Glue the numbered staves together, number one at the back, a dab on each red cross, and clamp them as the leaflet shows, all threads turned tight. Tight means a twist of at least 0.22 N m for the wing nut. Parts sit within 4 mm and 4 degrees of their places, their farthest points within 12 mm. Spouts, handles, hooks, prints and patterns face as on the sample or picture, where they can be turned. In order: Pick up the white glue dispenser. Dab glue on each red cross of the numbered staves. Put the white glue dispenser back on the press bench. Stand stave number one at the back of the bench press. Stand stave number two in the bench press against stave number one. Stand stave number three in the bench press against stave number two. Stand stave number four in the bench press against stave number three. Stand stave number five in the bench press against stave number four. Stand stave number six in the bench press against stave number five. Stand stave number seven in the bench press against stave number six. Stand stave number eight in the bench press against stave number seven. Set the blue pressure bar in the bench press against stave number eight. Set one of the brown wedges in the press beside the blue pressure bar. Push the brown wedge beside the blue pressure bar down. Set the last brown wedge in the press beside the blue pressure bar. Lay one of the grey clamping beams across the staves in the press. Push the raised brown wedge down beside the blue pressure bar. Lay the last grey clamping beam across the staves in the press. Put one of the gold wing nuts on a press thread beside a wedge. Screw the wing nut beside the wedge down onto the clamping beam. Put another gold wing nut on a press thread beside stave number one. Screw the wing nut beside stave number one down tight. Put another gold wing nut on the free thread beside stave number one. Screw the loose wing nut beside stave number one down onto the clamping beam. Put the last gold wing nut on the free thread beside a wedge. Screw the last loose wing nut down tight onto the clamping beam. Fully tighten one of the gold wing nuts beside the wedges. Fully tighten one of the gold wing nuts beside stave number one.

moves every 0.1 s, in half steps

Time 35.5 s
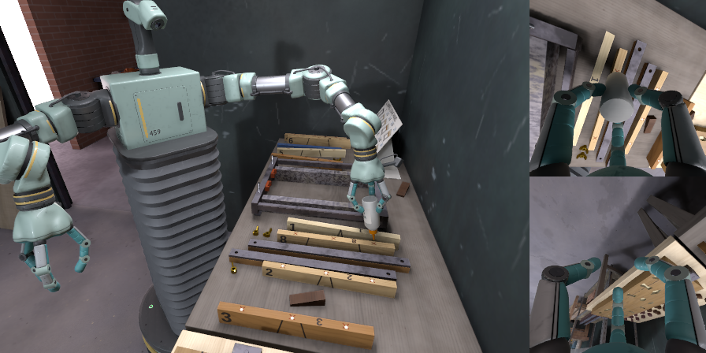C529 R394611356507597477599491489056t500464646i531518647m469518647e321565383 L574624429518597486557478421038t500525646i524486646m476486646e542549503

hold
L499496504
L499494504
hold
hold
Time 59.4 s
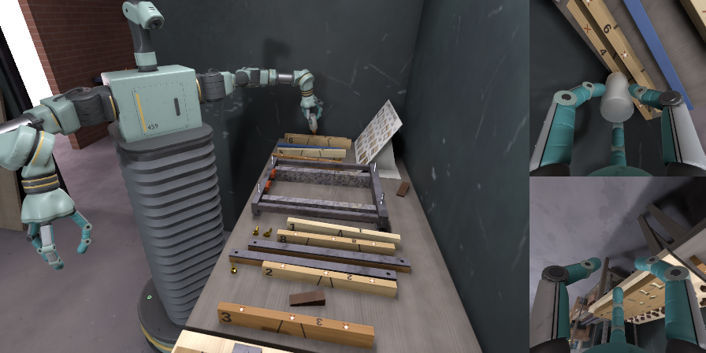C529 R387611370506597476599491489056t500464646i531518647m469518647e315565396 L561627651522595522465529411038t500526647i524486646m476487646e479564624

hold
L498486499
L508476496500502497500
L536474484503502492500
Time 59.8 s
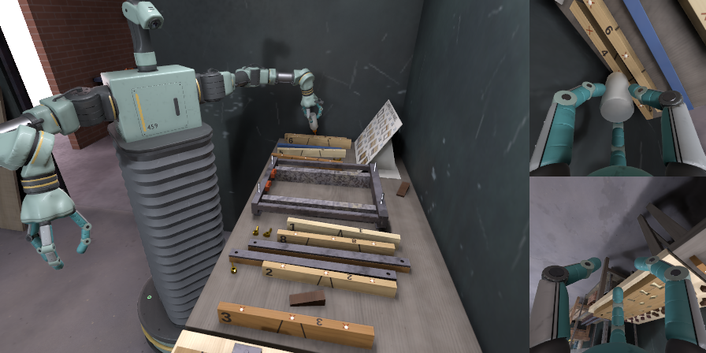C529 R387611371506597476599491489056t500464646i531518647m469518647e315565396 L562625650523595522465529411038t500526647i524486646m476487646e480563624

L563482472505502486500e536508484
L584492462507502483500e555516476
L588500460507502483500i485509493e554524470
L580510465506502485500
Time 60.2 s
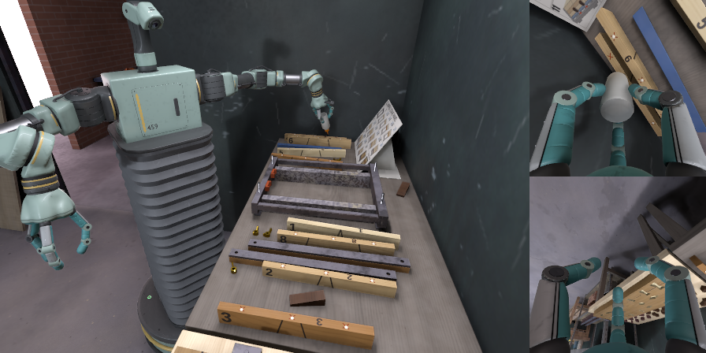C529 R387611370506597477599491489056t500464646i531518647m469518647e315565396 L578625644533591525467536413038t500526647i524486646m476487646e488565620

L563516472505500486500
L536520484
L513518492501500496500
L498510499
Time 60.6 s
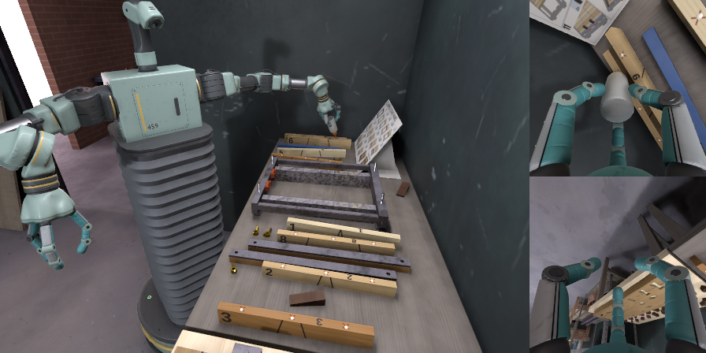C529 R387611370506597476599491489056t500464646i531518647m469518647e315565396 L585629641537589527468539414038t500526647i524486646m476487646e494569616

L496500499
L497484500
L498466496
L496436475499504502500
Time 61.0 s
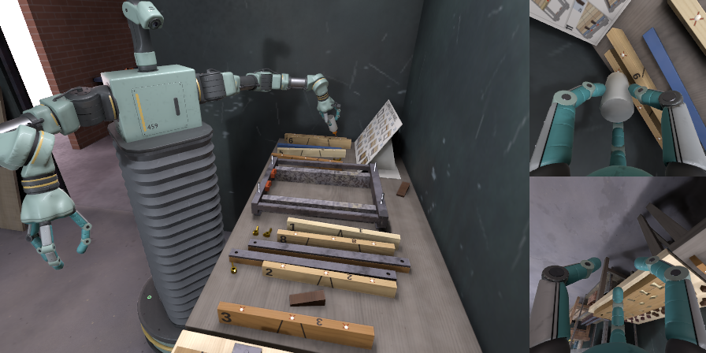C529 R387611371506597476599491489056t500464646i531518647m469518647e315565396 L585626640537589527468539414038t500526647i524486646m476487646e494568616

L492410450496508505500e497454508
L490398429495510506500e502450504
L491400417495510506500i485510493m517509493e506456499
L492406410494510505500t499485494i483511492m519510492
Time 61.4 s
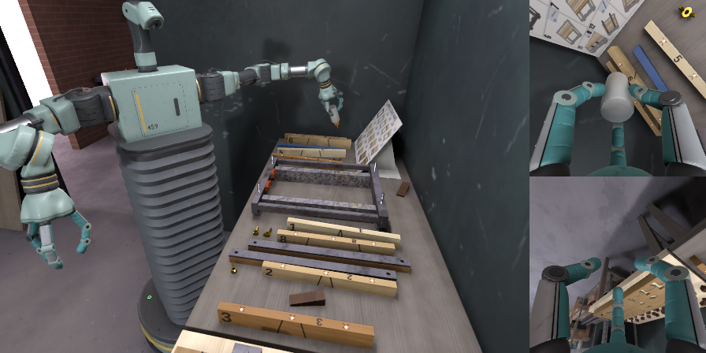C529 R387611370506597476599491489056t500464646i531518647m469518647e315565396 L584608627535591522462535415038t500526647i524486646m476487646e493559617

L492418405492510507500t499483493i481512490m521511490
L493428398494510508500t499483493i480512490
L492436393494510508500e527466480
L491444387495510506500e528478478
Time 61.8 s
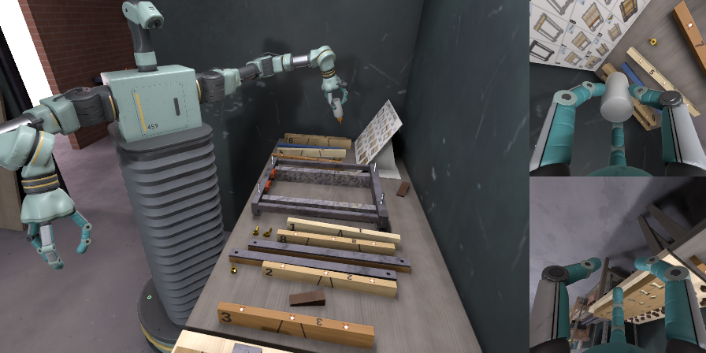C529 R387611370506597476599491489056t500464646i531518647m469518647e315565396 L584595607532594516454530416038t500526647i524487646m476486646e497551615

L488450385494510505500e536484474
L488458380494510505500e536484472
L488464380492510507500e542492466
L490474379492510507500
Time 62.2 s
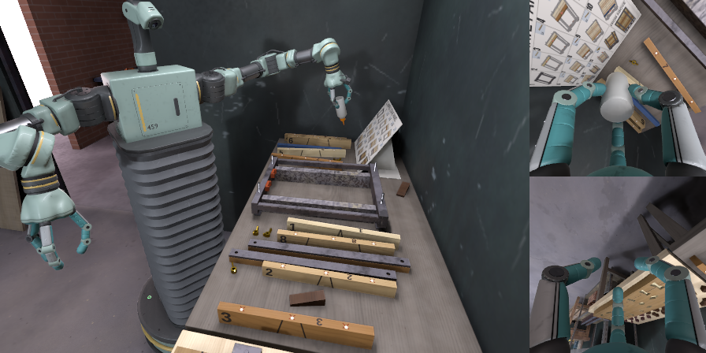C529 R387611370506597476599491489056t500464646i531518647m469518647e315565396 L582588584528595510448524418038t500526647i524487646m476486646e503548610

L491478377494510505500
L491486377494510505500
L490488379494510505500
L489492393494508505500
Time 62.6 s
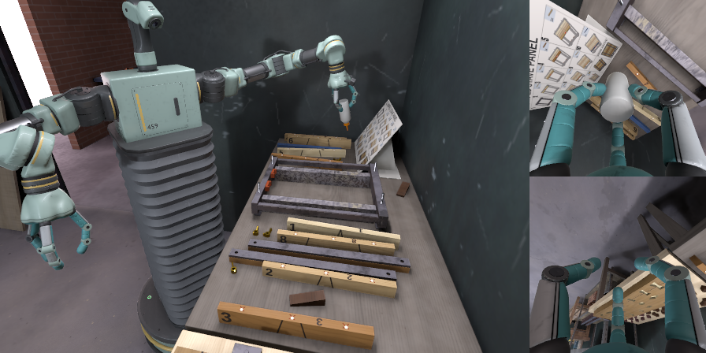C529 R387611370506597476599491489056t500464646i531518647m469518647e315565396 L581586560525597505442519421038t500526647i524487646m476486646e513549602

L490494416495506504500
L493496452496504502500
hold
hold
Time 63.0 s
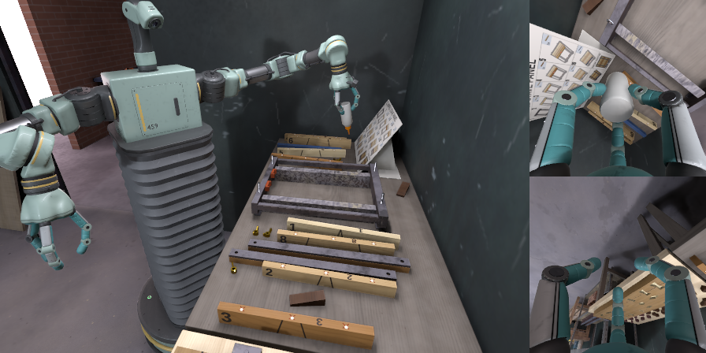C529 R387611370506597476599491489056t500464646i531518647m469518647e314565396 L580586551524597502440517422038t500526647i524487646m476486646e517550597

hold
L497496500
hold
L497496498t499483493i480511491m520512491
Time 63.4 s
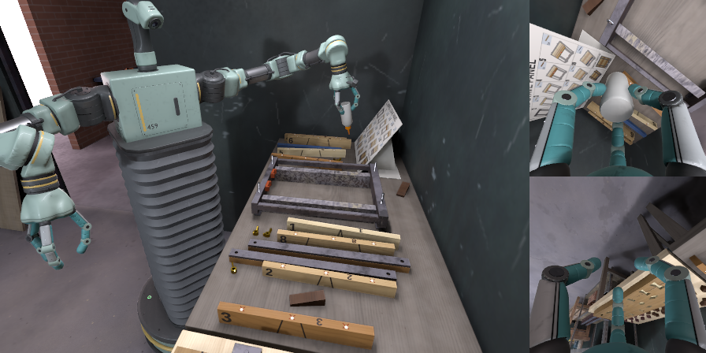C529 R387611370506597476599491489056t500464646i531518647m469518647e314565396 L580586552524597502440517422038t500526647i524487646m476486646e517550597

hold
hold
hold
hold
L497496500 B501498505
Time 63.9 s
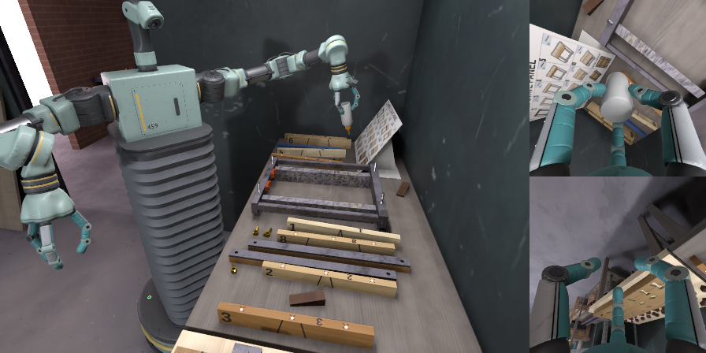C529 R387611370506597476599491489056t500464646i531518647m469518647e314565396 L580586552524597502440517422038t500525647i524486646m476487646e517550597

B503494514
B506489525
B509485535
B512481544
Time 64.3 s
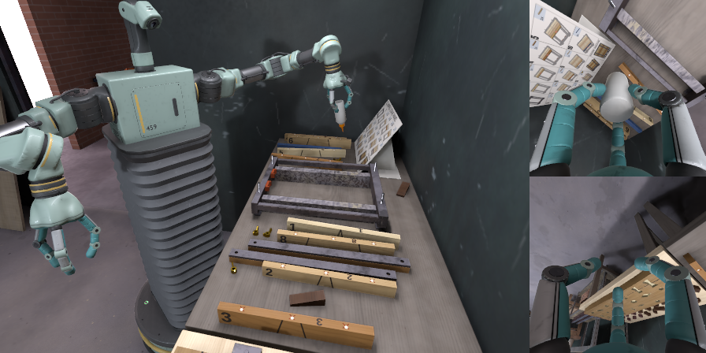C529 R397611365508597477600491497056t500464646i531518647m469518647e321565387 L574586562524597504446517417038t500525647i524486646m476487646e510550600

B514477552
B516474560
B518472567
B519470572
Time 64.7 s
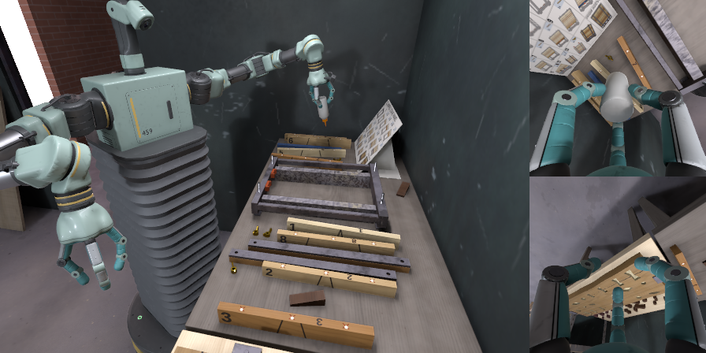C529 R420611355513597479598491516056t500464646i531518647m469518647e340565363 L558586581523597509463517409038t500525647i524486646m476487646e489550607

B521469576
B522468579
B522467581
B522466581
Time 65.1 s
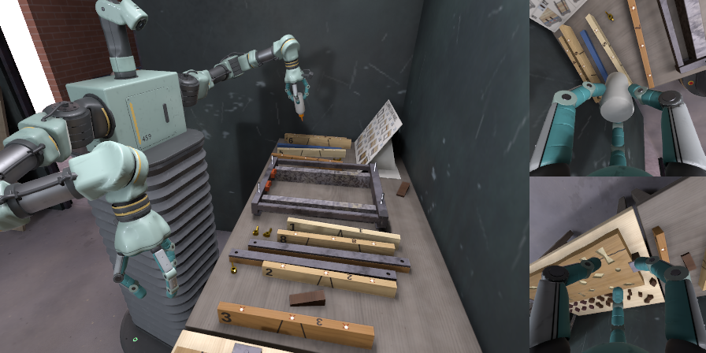C529 R452611349517597483592491538056t500464646i531518647m469518647e372565339 L533586601520597514485517402038t500525647i524486646m476487646e460550610

B522466580
B521468577
B520470573
B518472568
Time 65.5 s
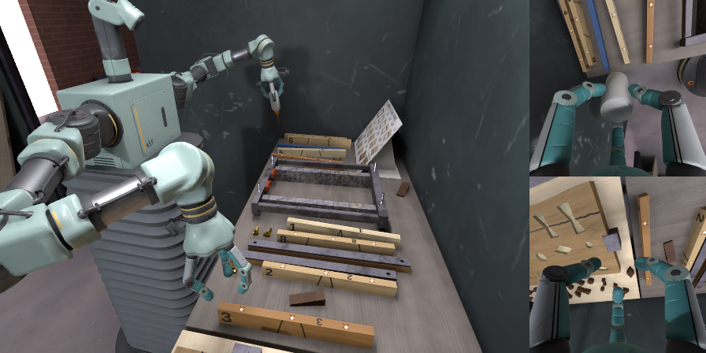C529 R483611350521597487581491558056t500464646i531518647m469518647e408565322 L505586614516597518508517402038t500525647i524486646m476487646e431550606

B517474562
B515477554
B512481546
B509485537
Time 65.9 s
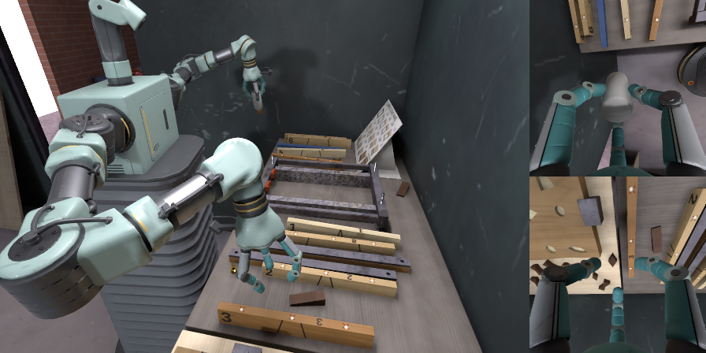C529 R504612355522597490571491570056t500464646i531518647m469518647e436565316 L484586619513597520523517404038t500525647i524486646m476487646e411550600

B507488527
B504492517
hold
hold
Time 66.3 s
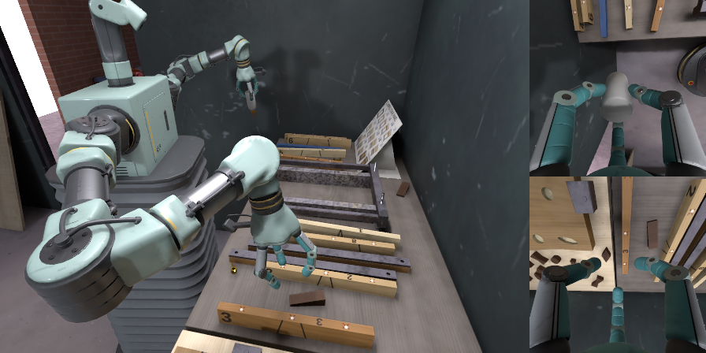C529 R509611357523597491568491573056t500464646i531518647m469518647e445564314 L478586620513597521527517405038t500525647i524486646m476487646e404550597

hold
hold
hold
hold
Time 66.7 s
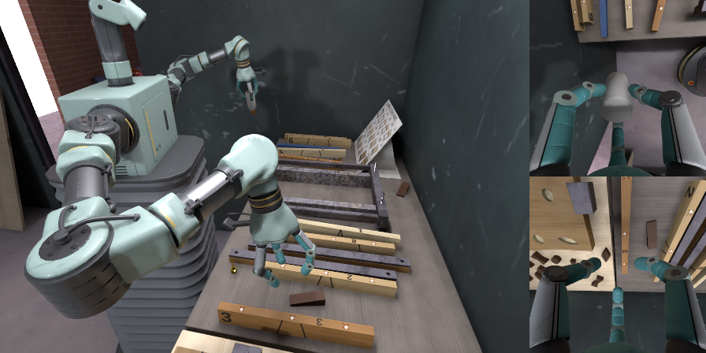C529 R509611358523597491568491573056t500464646i531518647m469518647e445565314 L478586621513597520527517405038t500525647i524486646m476487646e405550597

hold
hold
hold
hold
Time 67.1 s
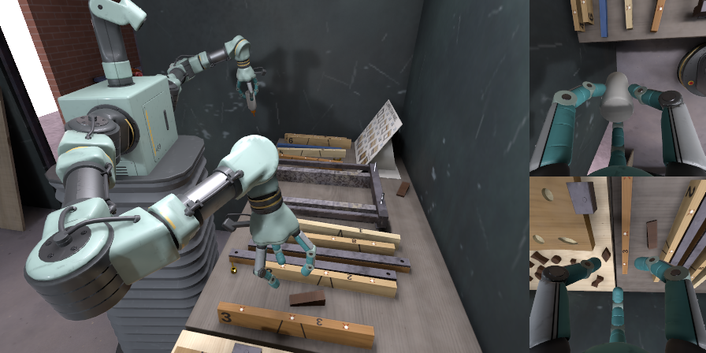C529 R509611357523597491568491573056t500464646i531518647m469518647e445565314 L478586620512597521527517405038t500525647i524486646m476487646e405550597

hold
hold
R496480529527494500500 L506496448491490499500
R491462563556488498500 L514496399481480496500
R489454586573484499500 L519496365474472496500
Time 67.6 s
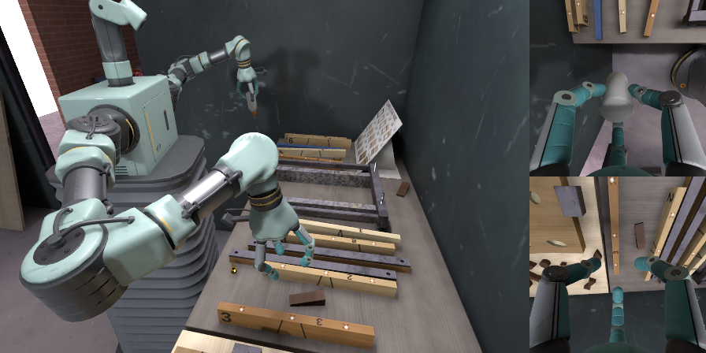C529 R508608363523597507565480573056t500464646i531518647m469518647e443565314 L480587612513598516532511406038t500525647i524486646m476486646e406550597

R490460592577484497500 L517494364472472497500
R491470597577484497500 L517496364471472499500
R491476600577484497500 L519498365468474499500
R492482603576482498500 L521500367466474502500
